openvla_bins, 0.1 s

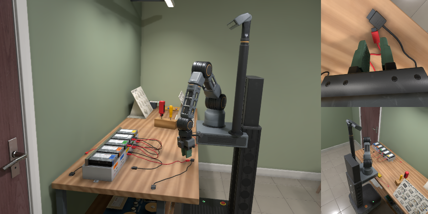R 153 275 1428, 9 95 29, 58 19 -79, 23. Base. Camera 598, 3 -98 -20

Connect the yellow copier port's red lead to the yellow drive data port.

127 134 128 125 124 131 61 128 128 128
